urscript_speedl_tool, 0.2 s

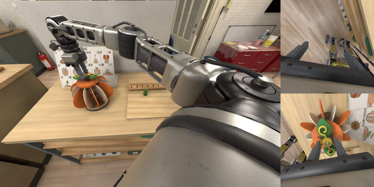R -301 280 426, 0 100 0, -7 0 100, 40. L -345 202 -106, 0 100 0, 67 0 74, 110. Base. Head -48 45. Camera 504, 0 71 71, 100 0 0

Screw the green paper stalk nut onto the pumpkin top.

speedl(in_tool([-0.005, -0.001, -0.040, 0.00, 0.00, 0.00]), a=5) # right
rq_move(163) # right
speedl(in_tool([0.000, 0.000, 0.000, 0.00, 0.00, 0.00]), a=5) # left
rq_move(0) # left
set_base([0.000, 0.000, 0.00])
set_head([0.00, 0.00])
